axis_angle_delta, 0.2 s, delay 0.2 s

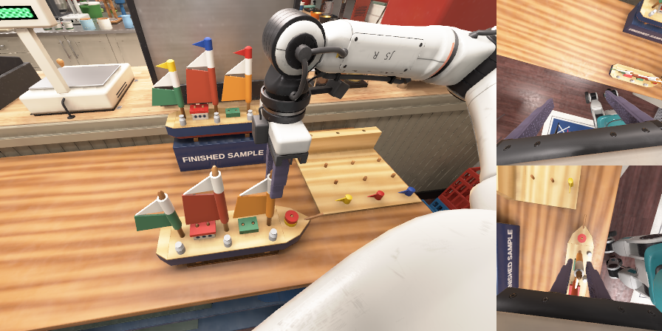R 345 -237 224, 0 -1 -100, -91 41 -1, 33. L 433 270 516, 0 0 -100, 0 -100 0, 128. Base. Head -32 44. Camera 139 -44 546, 61 -38 -69, -53 -85 0

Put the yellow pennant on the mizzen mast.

right position: 0.0 0.0 1.4; rotation: 0.78 0.41 -0.48 0.1; gripper: 3.3
left position: 0.0 0.0 0.0
base: 0.0 0.0 0.0
head: 0.2 -0.1
